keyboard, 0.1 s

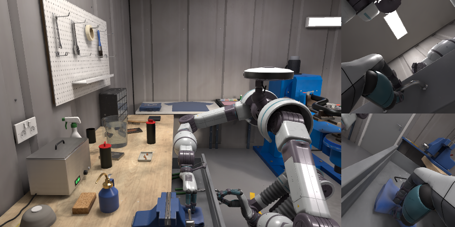R 92 709 987, -2 97 -23, -3 -23 -97, 6, tips 22 43 153, 29 70 155, 6 69 154. L 248 692 1058, -99 -13 3, -13 99 0, 0, tips 22 -49 152, 30 -63 154, 6 -64 153. Base. Camera 1472, 0 23 97, 100 1 0

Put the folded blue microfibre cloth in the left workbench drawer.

R> r1 x6 thumb -1 -12 4 index 0 11 3 middle 0 8 2
